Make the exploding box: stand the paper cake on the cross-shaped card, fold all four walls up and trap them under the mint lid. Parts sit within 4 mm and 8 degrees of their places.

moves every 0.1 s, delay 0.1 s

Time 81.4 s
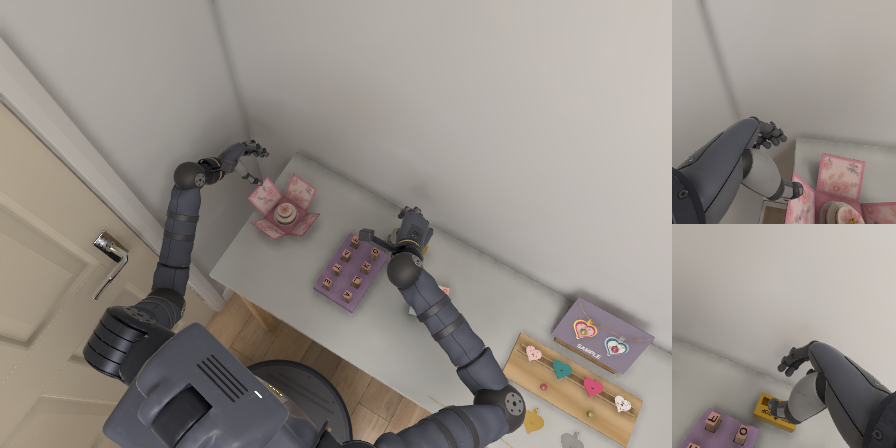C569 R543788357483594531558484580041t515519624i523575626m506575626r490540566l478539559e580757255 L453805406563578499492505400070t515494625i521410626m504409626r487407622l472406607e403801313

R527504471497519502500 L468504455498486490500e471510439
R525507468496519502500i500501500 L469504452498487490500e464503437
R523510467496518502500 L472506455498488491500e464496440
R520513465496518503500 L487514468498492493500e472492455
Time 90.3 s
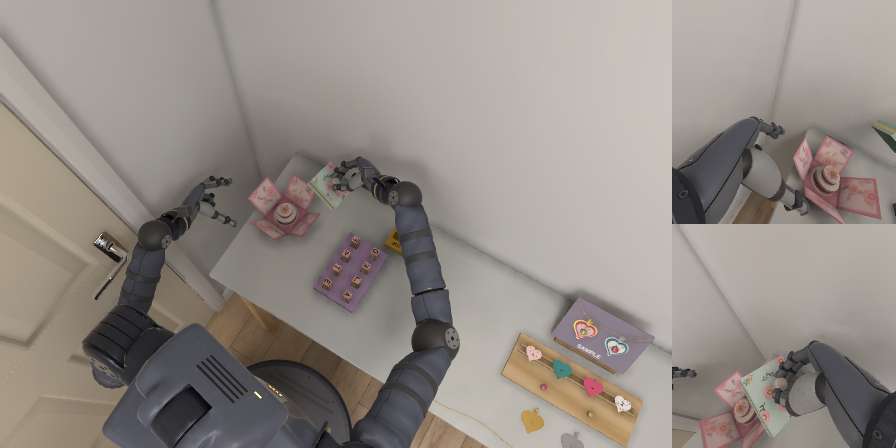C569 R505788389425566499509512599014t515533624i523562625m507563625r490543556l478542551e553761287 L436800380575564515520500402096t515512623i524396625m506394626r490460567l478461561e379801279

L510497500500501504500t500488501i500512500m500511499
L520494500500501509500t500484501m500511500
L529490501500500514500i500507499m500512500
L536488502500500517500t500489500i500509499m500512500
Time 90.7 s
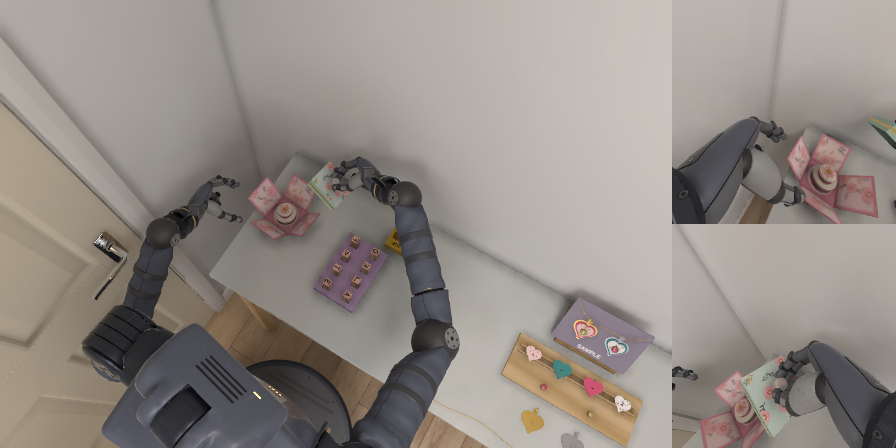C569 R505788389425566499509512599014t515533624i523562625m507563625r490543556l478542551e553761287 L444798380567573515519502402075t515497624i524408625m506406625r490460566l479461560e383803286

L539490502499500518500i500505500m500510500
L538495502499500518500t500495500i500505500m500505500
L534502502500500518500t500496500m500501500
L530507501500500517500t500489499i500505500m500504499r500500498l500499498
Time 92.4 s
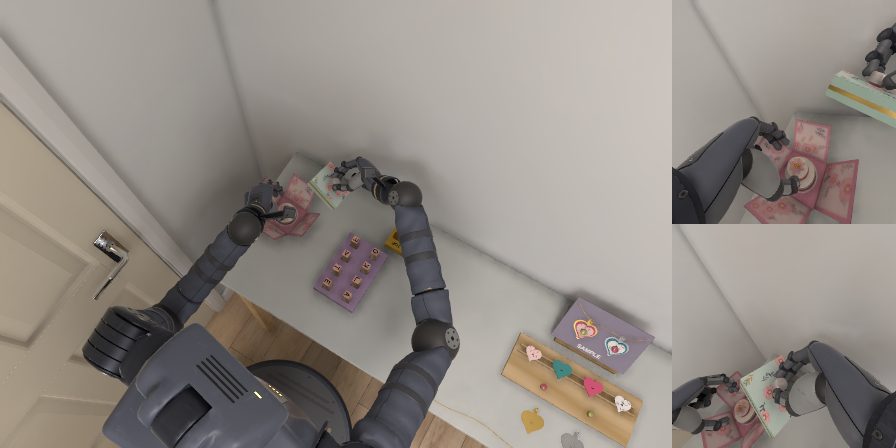C569 R505788389425566499509512599014t515533624i523562625m507563625r490543556l478542551e553761287 L468810382531594514517509402047t515483624i523421625m506421625r490459566l478461559e402804304

L504517501m500498501l500500501
L504515501
L502509501
hold
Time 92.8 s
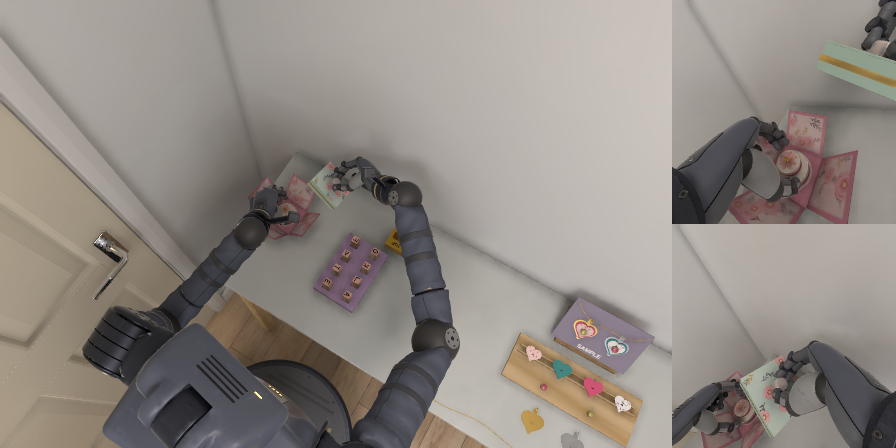C569 R505788389425566499509512599014t515533624i523562625m507563625r490543556l478542551e553761287 L469818383531594514517509402050t515485624i524421625m506421625r490460566l479461560e402805302

hold
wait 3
Lt500495500i500504500m500505500
Lt500488500i500512500m500512500
Li500512500m500512500
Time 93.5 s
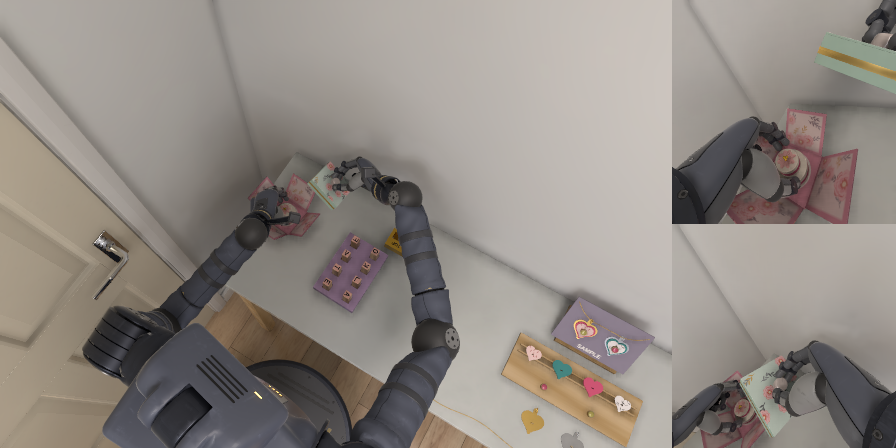C569 R505788389425566499509512599014t515533624i523562625m507563625r490543556l478542551e553761287 L469819383531594514517509402045t515483624i524423625m506423626r490460567l478461560e402805302

Lt500497500i500501500m500502499r500500499l501500499
Lt500495499i500500499m500501499r500500497l501500497
hold
Lt500494499i500503500m500504499r500500497l500500497
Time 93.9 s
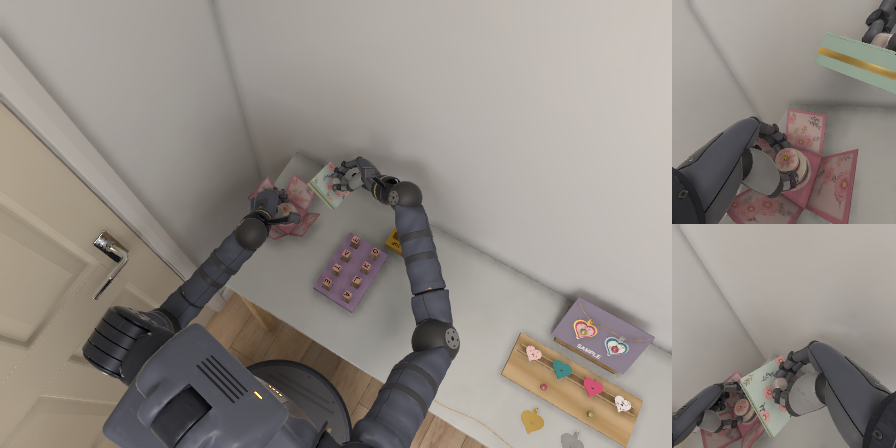C569 R505788389425566499509512599014t515533624i523562625m507563625r490543556l478542551e553761287 L469819383531594514517509402033t515477624i524428625m506428625r490460564l479461558e402805302

Li500503500r500500497l500500498
Lr500500497l500500498
Ll500499498
Lt501495499r500499498
L500497500
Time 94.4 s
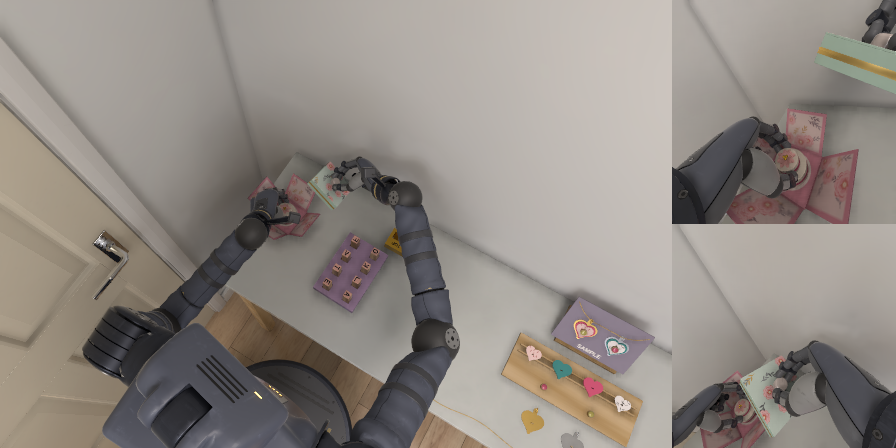C569 R505788389425566499509512599014t515533624i523562625m507563625r490543556l478542551e553761287 L469819383531594514517509402032t515477624i524429625m506429625r490460561l478460555e402805302

L500494500
L500492500
L500493499
L500496499
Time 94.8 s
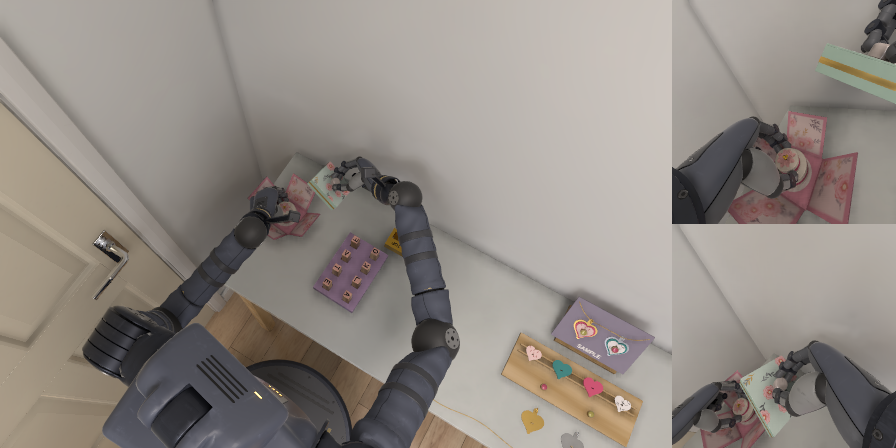C569 R505788389425566499509512599014t515533624i523562625m507563625r490543556l478542551e553761287 L469817383531594514517509402032t515477624i524429625m506429625r490459560l478460554e402805302

hold
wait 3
L500503501
L499506502
L499507501
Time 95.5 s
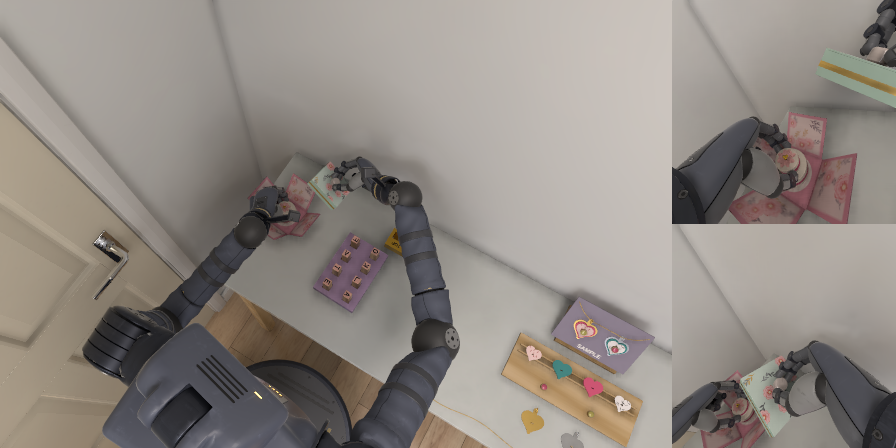C569 R505788389425566499509512599014t515533624i523562625m507563625r490543556l478542551e553761287 L470817383531594514517509402032t515477624i524429625m506429625r490459560l478460554e402805303

L499506500
L500503500
hold
hold
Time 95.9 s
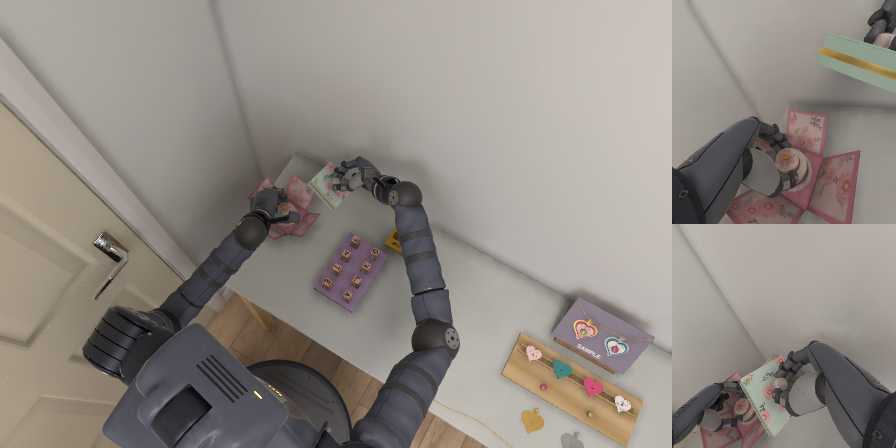C569 R505788389425566499509512599014t515533624i523562625m507563625r490543556l478542551e553761287 L469819384531594514517509402032t515477624i524429625m506429625r490459560l478460554e402805302

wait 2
Lt500497500i500501500m500501500
Rt502515495 Lt501500500i500501500m500501500
Lt500502500i500498500m500498500
Lt500503500i500497500m500497500
Lt500504500i500495500m500496500
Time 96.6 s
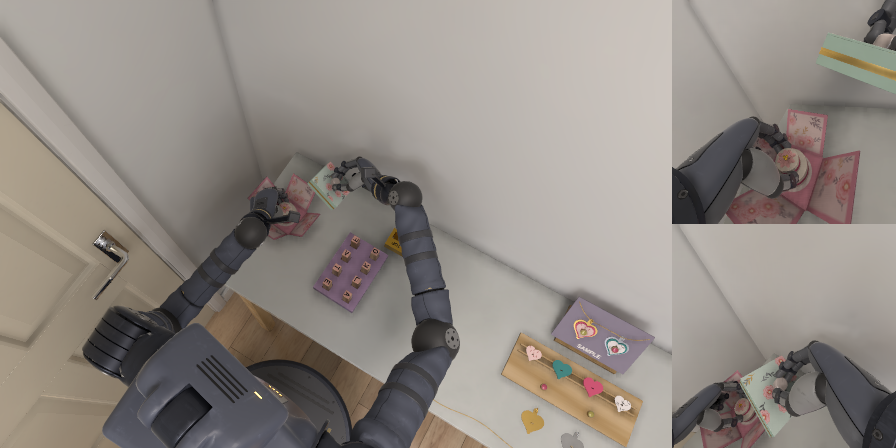C569 R505788389425566499509512599014t516534624i523562625m507563625r490543556l478542551e553761287 L469819384531594514517509402035t516478624i524428625m506428625r490459560l478460554e402805302

Lt500506500i500494500m500493500r500500502l500500501
Lt500506500r500501503l500500502
hold
Lr500501503l500500502
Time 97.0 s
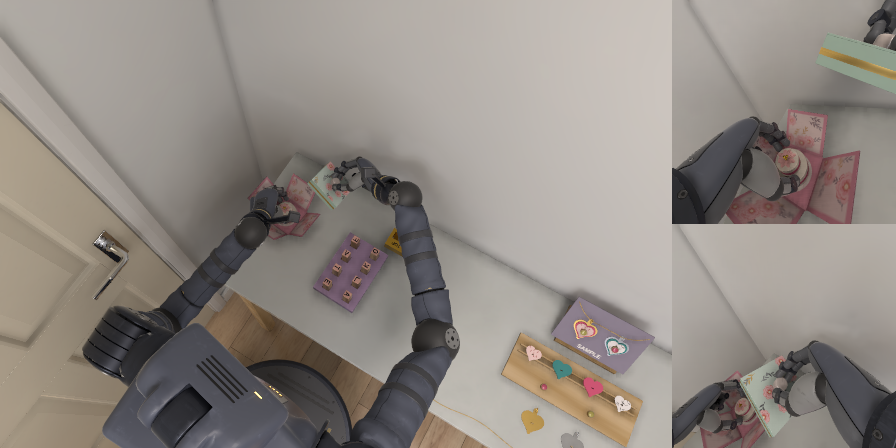C569 R505788389425566499509512599014t516534624i523562625m507563625r490543556l478542551e553761287 L469819384531594514517509402047t515484624i524422625m506422625r490459561l478460555e402805302

hold
L499495499i500499500r500500502l500500502
L497485498r500500502
L495474498r500499502l501501502
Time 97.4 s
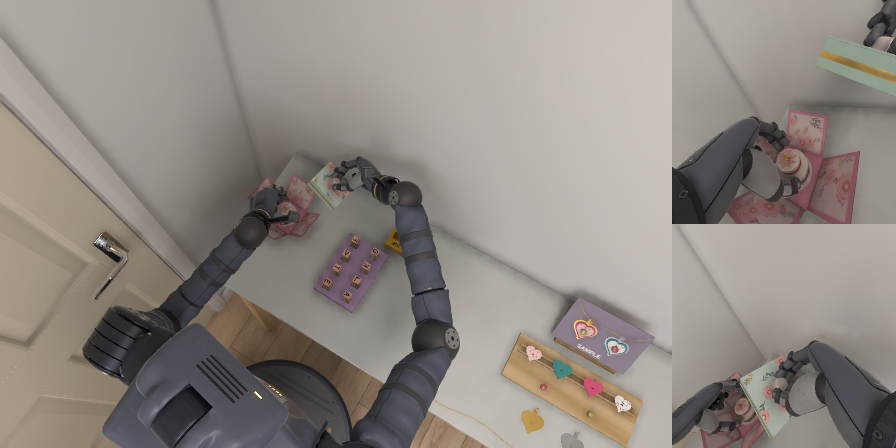C569 R505788389425566499509512599014t516534624i523562625m507563625r490543556l478542551e553761287 L469817383531594514517509402050t515486624i524421625m506421625r490460565l478460558e402805302

L493467497
L493468497e499495514
L494474497
L496483498
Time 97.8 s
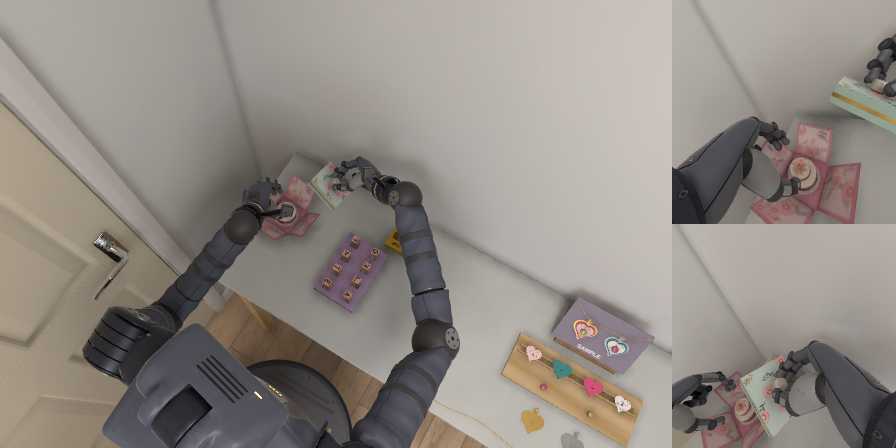C569 R505788389425566499509512599014t516534624i523562625m507563625r490543556l478542551e553761287 L466805382531594514517509402050t515486624i524421625m506421625r490460566l479461559e402804306

L498492499
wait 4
Lt500501500i500499500
Lt500506501i499492502m500496501r500501505l500501501
Lt499516501i498486501m499487501r499499525l501503513
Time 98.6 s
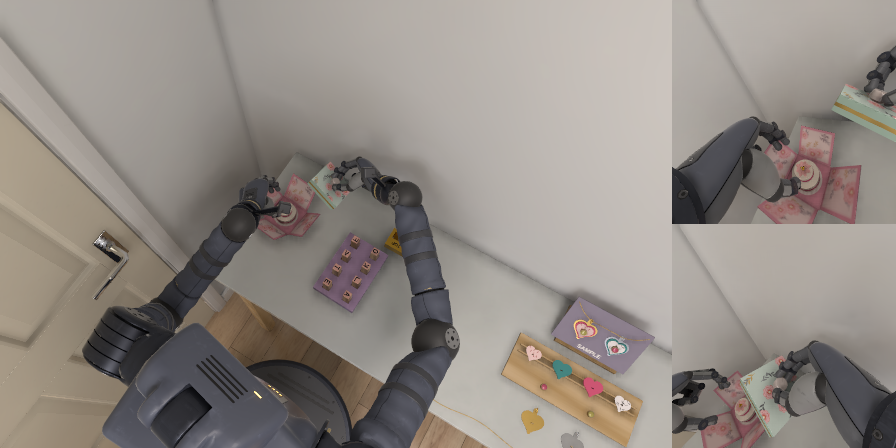C569 R505788389425566499509512599014t516534624i523562625m507563625r490543556l478542551e553761287 L465801382531594514517509402050t515486624i524420625m506421625r490460566l479461559e402803308

Lt500522499i497479499m498479500r497474549l499491538
Lt500520498i498482497m498478499r496446549l493459547
Li499489498r498437528l491438529
Li500495499r500462507l494448506
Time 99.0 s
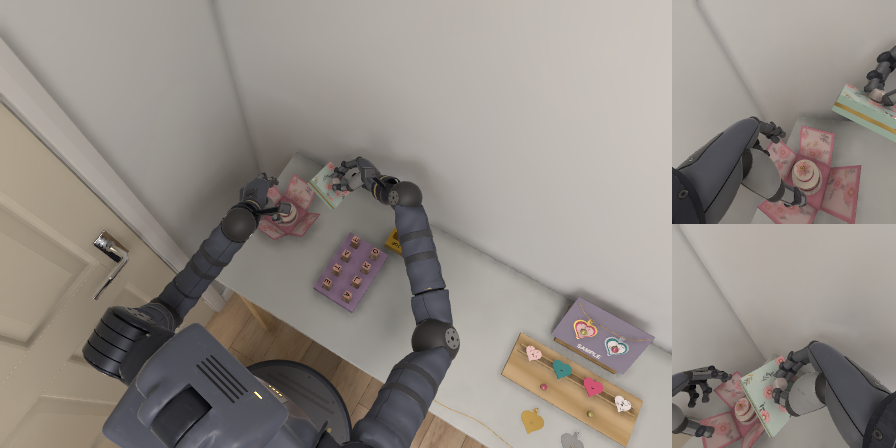C569 R505788389425566499509512599014t516534624i523562625m507563625r490543556l478542551e553761287 L465802382531594514517509402092t515507624i521399625m505400626r488437616l478452599e402803308

Lr501483498l499472494
Lr500493498l501489495
Ll500495497e505502497
Le514505491
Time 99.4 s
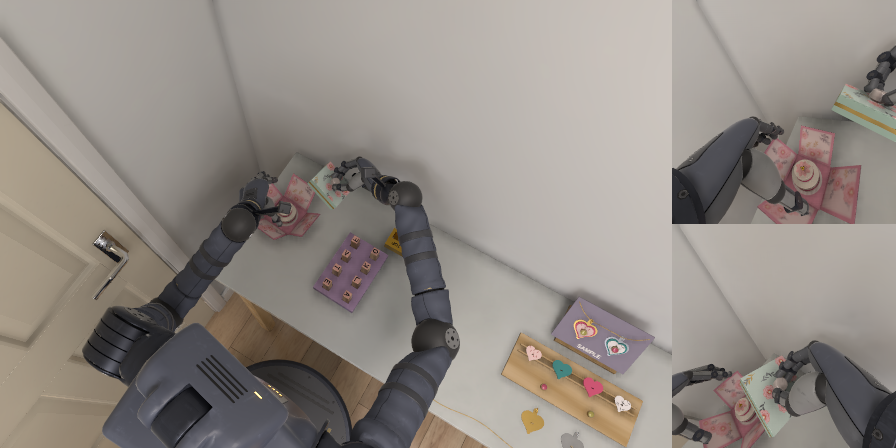C569 R505788389425566499509512599014t516534624i523562625m507563625r490543556l478542551e553761287 L465802382531594514517509402096t515512623i521395624m504394625r487396622l472398604e402803308

Lr500499500e520506487
Le516504489
L500500500
hold
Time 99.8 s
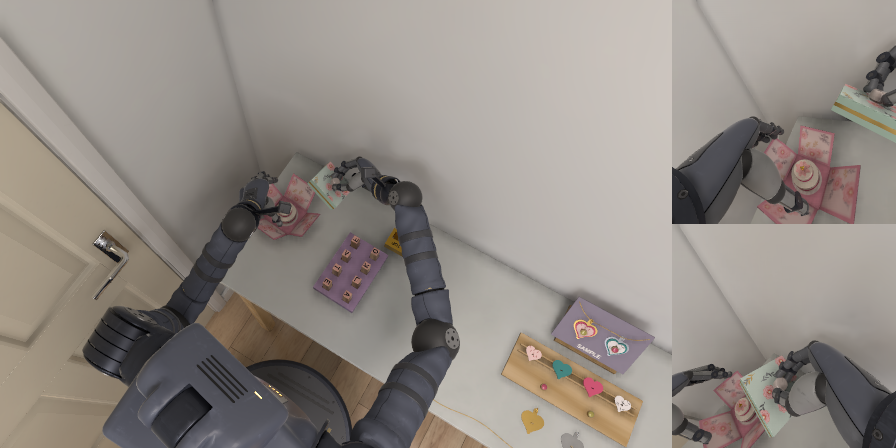C569 R505788389425566499509512599014t516534624i523562625m507563625r490543556l478542551e554761287 L466801382531594514517509402096t515512623i521395624m504394625r487393621l472398604e409805303

hold
hold
hold
hold
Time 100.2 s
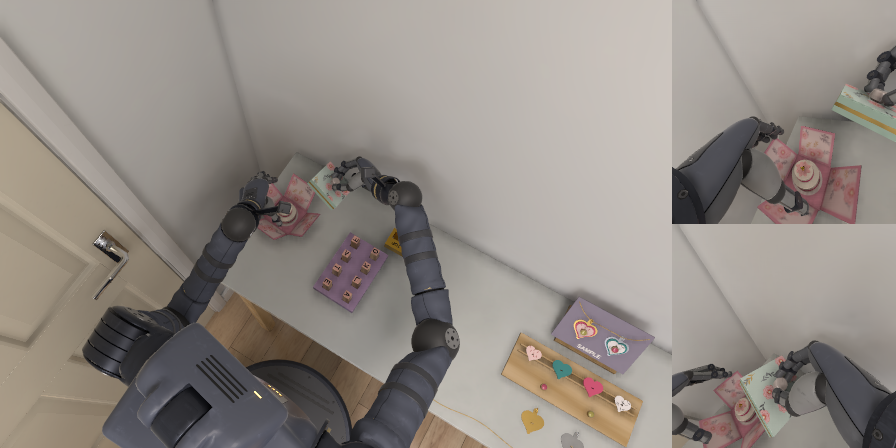C569 R505788389425566499509512599014t516534624i523562625m507563625r490543556l478542551e554761287 L465802382531594514517509402096t515512623i521395624m504394625r487393621l472398604e408805303

hold
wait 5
R499501500 L499499500t500498501i500501500m500501500r500501500l500501500
R495507499501500499500 L491497499500500496500t500490502i500509501m500509500r500510500l500505503e487499498
R490516497501500498500 L480495499500500492500i500512501m500512500r500512500l500505503e477499493
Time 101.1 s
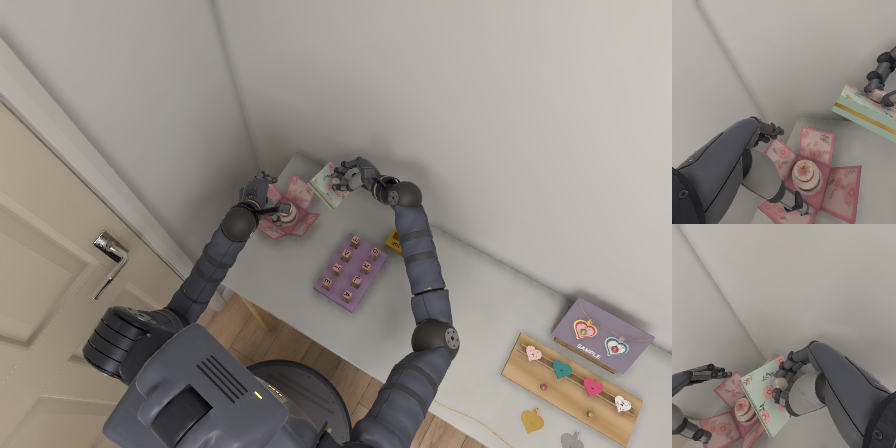C569 R504789389425566499509511599014t516534624i523562625m507563625r490543556l478542551e553762286 L464801382533593514518509402096t515509624i521399626m504396625r487396622l473401605e406805303

R485523496 L469494498500500488500m500511500r500511500l500505502e471500484
R483526496500499498500 L463493497500500485500t500496500i500502499m500505500e463499480
R486523497 L460493497500500484500i500500499m500503500e460497476
R489517498 L461496497501500484500t500497500e465496471
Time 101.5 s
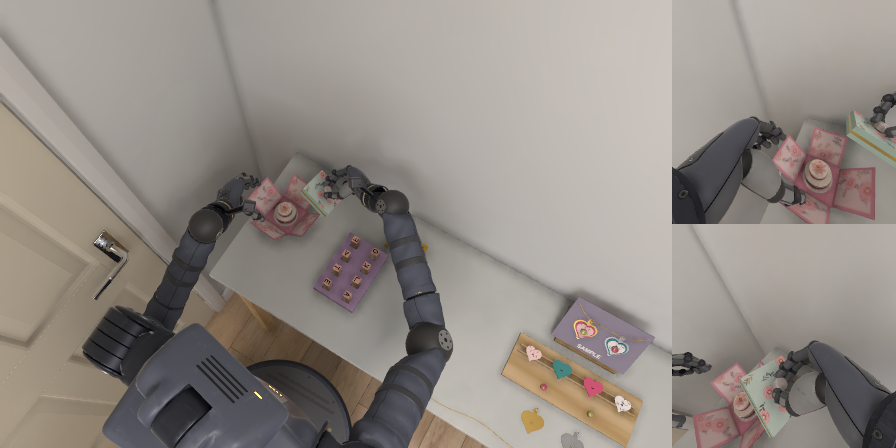C569 R499798387427568499509511599014t516534624i523562625m507563625r490543556l478542551e551765286 L452798381548586514519505402079t515501625i521407625m504407625r487407622l473409608e396805298

R494509499 L466505497501500483500i500502500e473496464
L471516498500500483500t500491501i500506501m500503500
L478527499500500485500t500499500i500501501m500501500
L487533500501500487500i500498500m500499500
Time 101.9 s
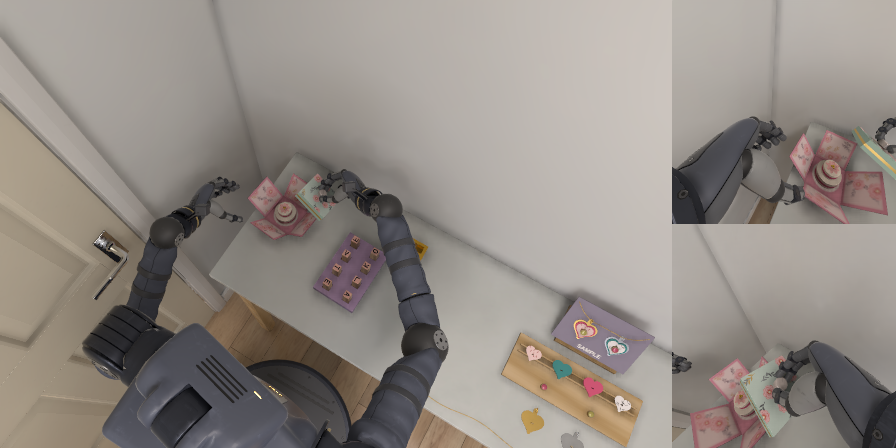C569 R497801387427568499509511599014t516534624i523562625m507563625r490543556l478542551e549768286 L438803380570570514519501402070t515495625i521411626m504409625r487407622l473410609e382803280

R500500500 L499532500501499491500
L509526501500499496500t500502499
L514521501
L514516502
